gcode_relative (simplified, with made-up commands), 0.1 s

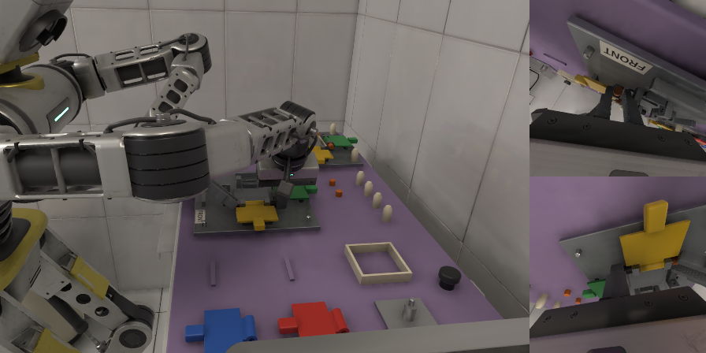R 518 -27 48, 0 34 -94, -100 0 0, 0. L 414 -16 48, 77 -16 -62, 0 97 -24, 19. Base. Camera 378 -732 461, 13 89 -44, 99 -13 3

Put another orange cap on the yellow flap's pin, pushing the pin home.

T1 G91 G1 X0.0 Y0.0 Z0.0 A0.0 B0.0 C0.0 S0.4
T2 G91 G1 X-7.2 Y2.2 Z8.1 A0.0 B0.5 C0.0 S18.7
